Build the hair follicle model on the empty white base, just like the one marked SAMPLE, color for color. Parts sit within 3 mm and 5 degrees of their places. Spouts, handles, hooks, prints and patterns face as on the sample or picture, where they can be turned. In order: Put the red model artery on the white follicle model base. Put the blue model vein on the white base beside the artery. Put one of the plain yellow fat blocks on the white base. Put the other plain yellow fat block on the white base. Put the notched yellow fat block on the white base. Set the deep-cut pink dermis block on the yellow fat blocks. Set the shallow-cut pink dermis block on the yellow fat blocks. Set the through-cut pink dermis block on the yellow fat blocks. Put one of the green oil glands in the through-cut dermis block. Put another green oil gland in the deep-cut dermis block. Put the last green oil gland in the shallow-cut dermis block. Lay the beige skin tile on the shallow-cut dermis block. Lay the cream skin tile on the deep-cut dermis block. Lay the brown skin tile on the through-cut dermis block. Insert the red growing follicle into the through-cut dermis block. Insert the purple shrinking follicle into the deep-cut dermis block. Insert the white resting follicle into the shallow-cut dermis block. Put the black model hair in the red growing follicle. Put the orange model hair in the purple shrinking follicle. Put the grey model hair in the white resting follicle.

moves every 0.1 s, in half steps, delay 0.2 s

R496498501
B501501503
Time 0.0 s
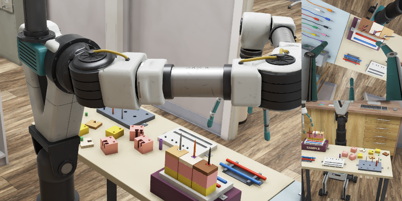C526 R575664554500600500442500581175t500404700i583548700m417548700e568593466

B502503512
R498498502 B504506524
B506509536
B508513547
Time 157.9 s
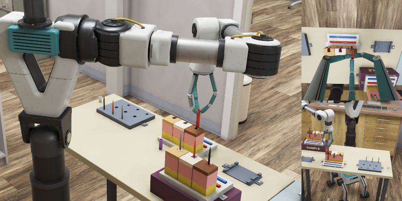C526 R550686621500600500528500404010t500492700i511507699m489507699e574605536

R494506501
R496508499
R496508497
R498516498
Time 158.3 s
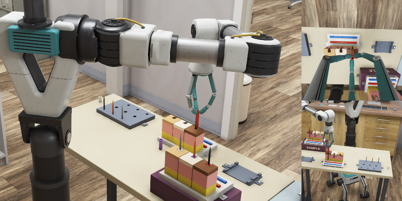C526 R549687621500600500528500404010t500492700i511507699m489507699e574605536

R498526500500500502500
R498534500498500502500
R498536500
R500536500498500502500
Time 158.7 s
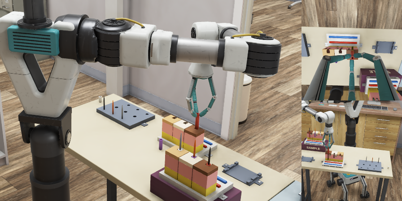C526 R550691621500600500528500404010t500492700i511507699m489507699e574605537

R500536500
R498536500
R498534500500500502500
R498526500
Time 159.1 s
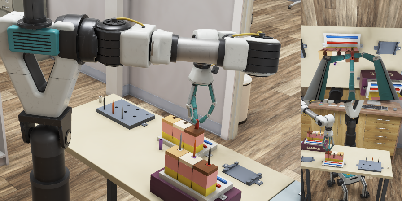C526 R550698622498600499528499404010t500492700i511507699m489507699e575605539

R498518500
hold
hold
hold
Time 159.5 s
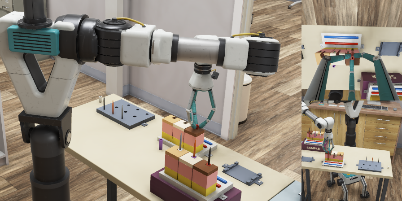C526 R550702622498600498528499404010t500492700i511507699m489507699e575606540

Ri497498499m503499499
Rt500501500i499499500m501500500
Rt500499500i501500500m499500500
Rt500498500i501501500m499500500
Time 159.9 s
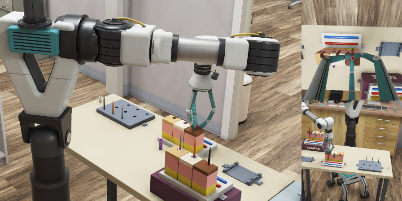C526 R550702622498600498528499404010t500492699i511507699m489507699e575606540

Rt500498500i502501500m498501500
Rt500497500i502502500m498501500
Rt500493500i506503500m495503500
Rt500492500m497501500
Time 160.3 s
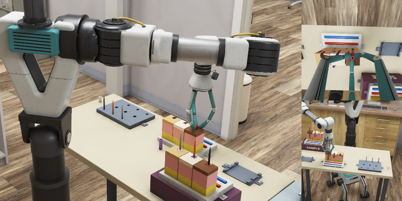C526 R550702622498600498528499404014t500489700i513508699m487508700e575606540

R498496498t500495500
hold
hold
R490490498i499499500
R478482500i498498500
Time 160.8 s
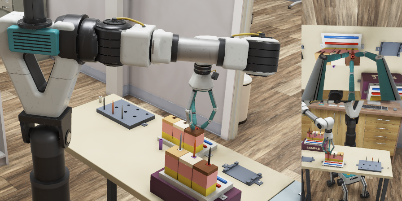C526 R550702622498600498528499404025t500482700i518511699m484509700e575606540

R453474500
R425472502500500498500t500499500i500499500m500501500
R396482503503500496500t500498500i501501500m499501500
R374500503e506496564
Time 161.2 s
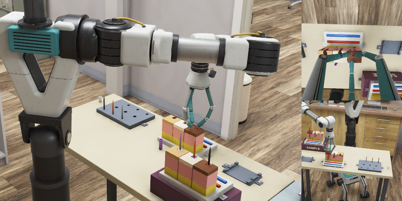C526 R546700622498600499528499404024t500482700i516509699m484509700e575606541

R372524503e506496576
R388546504502500498500
R419564501
R449570500
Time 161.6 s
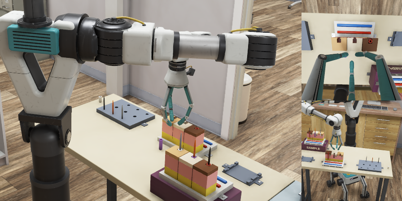C526 R525702623500600500528500404027t500480700i517510699m483510700e575605555

R474562498
R488548498
R494528497
hold
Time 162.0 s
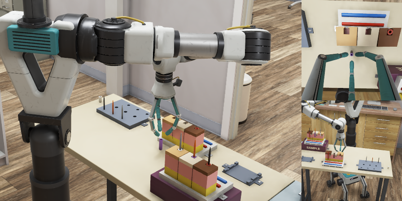C526 R518712623500600500528500404027t500480700i517510699m483510700e575608563

R498502498
hold
hold
hold
R496504497
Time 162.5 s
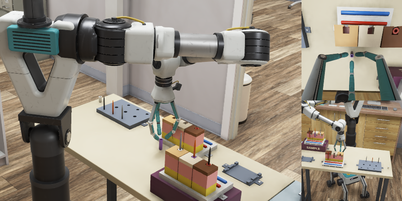C526 R518714623500600500528500404027t500480700i517510699m483510700e575608563

R496510497
R496514497
R498514500
R498512500
R498508500t500503500i498499500m503498500
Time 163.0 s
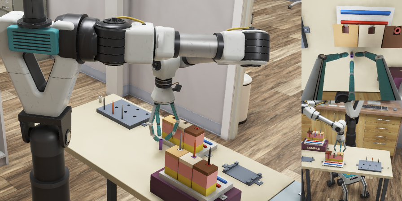C526 R518716623500600500528500404027t500480700i517510699m483510700e575609564

R496506497t500505500i496498500m504497500
Rt500505500i496498500m504497500
Rt500505500i496498500m505497500
Rt500505500i496498500m505498500
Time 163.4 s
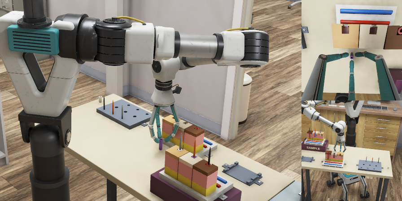C526 R518718623500600500528500404022t500483700i515509699m485508700e574609564

R498498500t500505500i496498500m505498500
Rt500505500i496497500m505497500
Rt500502499i497498499m504497498
Rt500502499
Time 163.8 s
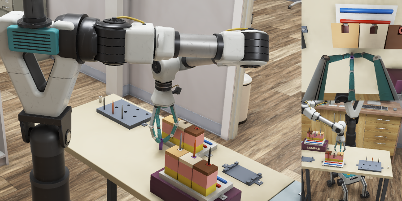C526 R518718623500600500528500404011t500489700i511507700m490506700e574609564

Ri497498498
Rt500503499m503498499
hold
hold
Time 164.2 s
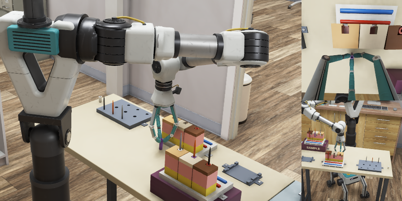C526 R518718623500600500528500404010t500489700i511506699m491505699e574609564

R496492497
R496484497
R496468497
R498452498
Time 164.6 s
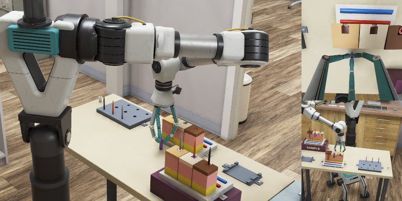C526 R518718623500600500528500404010t500489700i511507699m491505700e574609564

R498432500
R498416500
R502406500
R512402504
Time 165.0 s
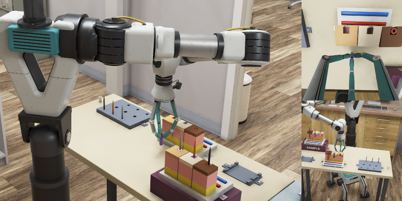C526 R518710623500600501528501404010t500489700i511507699m491505700e575607561

R536410512
R561422522
R588442531
R598460535
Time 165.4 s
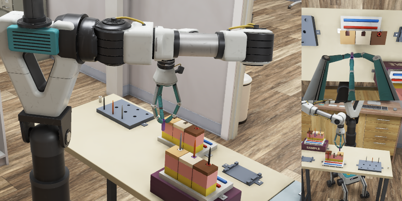C526 R520696624500600501528501404010t500489700i511507699m491505700e575605556

R586482529
R565500521
R535514510
R515520505
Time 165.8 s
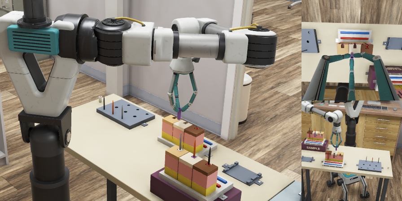C526 R536689629499600500528501404010t500489700i511507699m491505700e576604551

R502516500
hold
hold
hold
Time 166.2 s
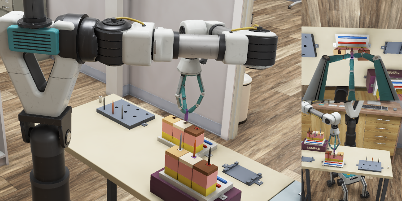C526 R541692631500600500528500404010t500489700i511507699m491505700e576604550

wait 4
R496502499
R496504499
R496508499
R496508497
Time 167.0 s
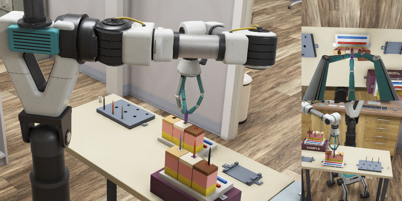C526 R540692631500600500528501404010t500489700i511507699m491505700e576604550

R496508497
R496510497
R498516500498498502500
R498526500495498503500
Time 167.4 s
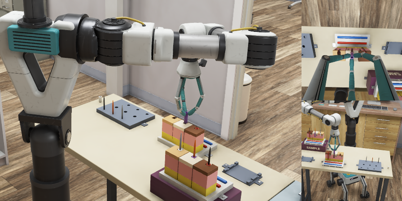C526 R540694631500600500528500404010t500489700i511507699m491505700e576605551

R498532500495500505500e502500514
R496534499495500505500
R496526499
R496516499498500502500
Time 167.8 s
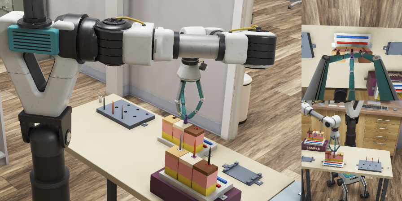C526 R540698631498600498529499404010t500489700i511507699m491505700e576605552

R496508499
hold
hold
hold
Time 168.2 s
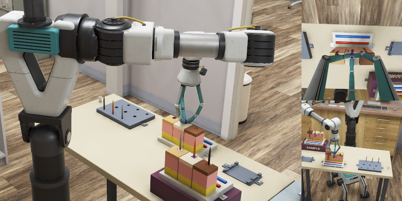C526 R540702631497600497528498404010t500489700i511507699m491505700e575605554

Rt500502500i498499500m503499499
R498496498t500501500i499500500m501500500
Rt500499500i501500500m499500500
Rt500498500i501500500m498500500
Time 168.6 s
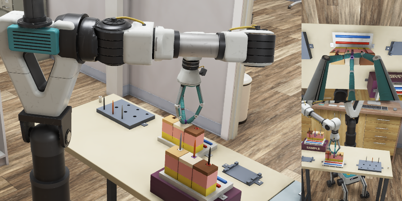C526 R540702631497600497528498404010t500490700i511507700m491506700e575605555

Rt500498500i502501500m498501500
Rt500497500i502501500m498501500
Rt500495500i504503500m495503500
Ri503501500
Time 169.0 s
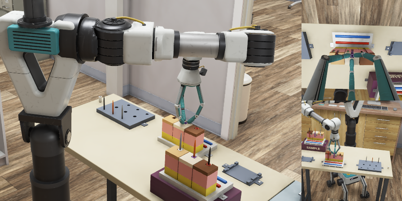C526 R540702631497600497528498404014t500487700i513508699m489507700e575605554

Rt500497500i501500500
hold
R491492503
R484480511
R464472531
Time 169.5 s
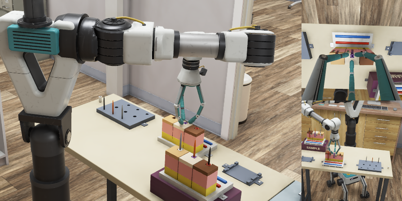C526 R540702631497600497528498404023t500482700i515509699m484509700e575605554

R444472554
R420478578
R400488599500500498500e478492634
R386492613502500498500e465488650
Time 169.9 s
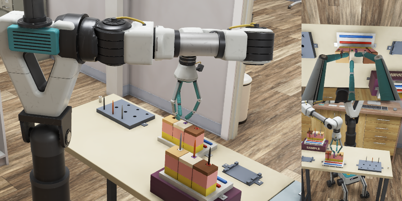C526 R534698636497600497528498404023t500482700i515509699m484509700e575604564

R381496620
R379496620502500498500
R379498620502500498500
R379498620t500498500i502501500m498501500
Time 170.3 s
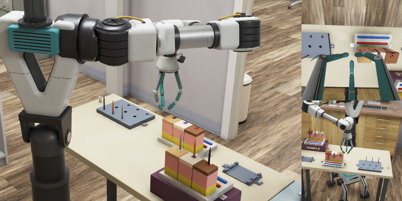C526 R519697652497600497528498404023t500482700i515509699m484509700e570603584

R379498620504500499500
R379498620
R379496620504500499500e393506616
R379496620e382506612
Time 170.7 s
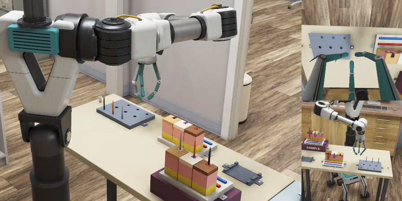C526 R497697675498600497528498404027t500480700i517510699m483510700e552604614

R379498620504500499500
R381508618
R381518618504500499500
R386540613
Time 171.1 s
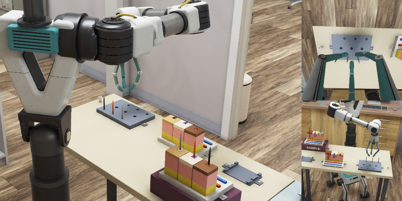C526 R477697696499600498528499404027t500480700i517510700m482510700e531606632

R395562604504500499500
R413580585
R437584562504500499500
R461574536
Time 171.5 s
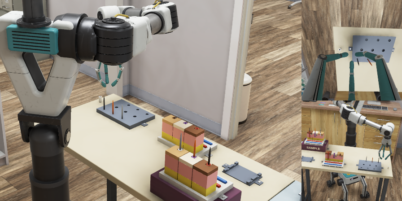C526 R461703712499600498528499404027t500480700i517510700m482510700e511611642

R483556517
R495534505
hold
hold
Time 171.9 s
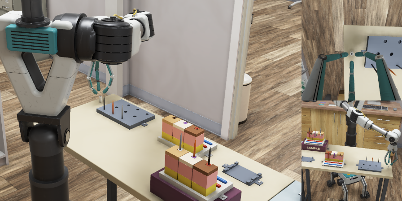C526 R453716721500600499528499404027t500480700i517510700m482510700e494620645

hold
hold
R501504496
R501510496
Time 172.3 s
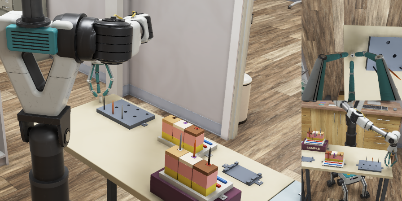C526 R453718721500600500528500404027t500480700i517510700m482510700e494621645

R501516496
R499516496
R499512496
R499510496t500504500i497499500m503498500
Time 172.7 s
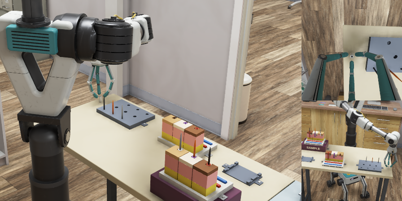C526 R453720721500600500528500404027t500480700i517510700m482510700e494623645

R498506498t500506500i496498500m505497500
Rt500506500i496498500m505497500
Rt500506500i496497500m505497500
Rt500506500i496497500m505497500
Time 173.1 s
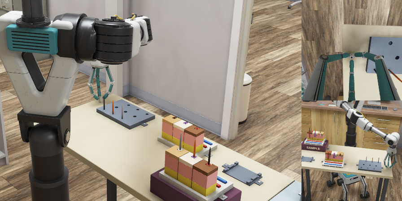C526 R453722721500600500528500404017t500486700i513508699m487508700e493624645

Rt500506500i496497500m505497500
Rt500501500i499500500m501499500
Rt500503498i496498498m505497497
hold
